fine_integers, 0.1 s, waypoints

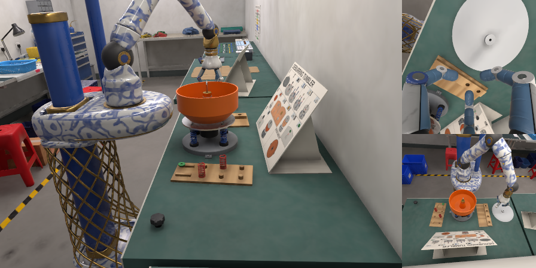R 379 325 133, 0 -1 -100, 99 16 0, 44, tips 0 -30 133, 26 15 132, -26 15 133. Base. Camera 449 -1065 506, -9 91 -40, 100 7 -6
37935,32532,13344,20291,23919,-152,4366,0,-2969,13262,2582,1491,13206,-2575,1537,13306,0,0,0

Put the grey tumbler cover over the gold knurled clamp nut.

38157,36716,10335,20409,23871,87,4437,0,-2976,13266,2569,1492,13214,-2489,1594,13293,38,44,-1
